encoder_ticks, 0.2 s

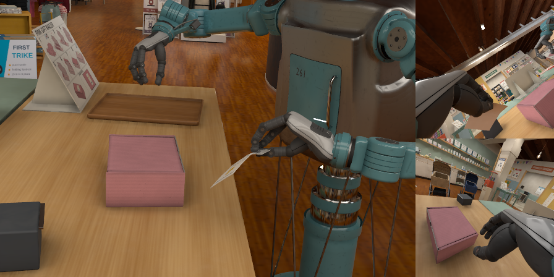R joints 66 69 -51 125 63 -54 54, 515 -213 985, 11 40 -91, 98 13 17, 30, tips 15 25 124, 21 69 125, 4 69 125. L joints 16 52 -1 95 140 -43 -79, 546 307 968, 54 -65 -54, -41 35 -84, 0, tips 15 -39 124, 21 -48 125, 4 -52 125. Torso joints 247. Base. Camera 1185 1111 1310, -52 -80 -31, -85 53 6
2796,2828,1465,3468,2767,1434,2663,30,15,25,124,21,69,125,4,69,125,2227,2641,2041,3128,3646,1563,1152,0,15,-39,124,21,-48,125,4,-52,125,247,0,0,2048

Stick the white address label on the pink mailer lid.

2796,2828,1465,3467,2768,1434,2662,28,15,27,124,21,68,125,4,67,125,2239,2633,2024,3130,3642,1567,1162,0,20,-51,120,21,-44,123,4,-49,124,247,0,0,2048
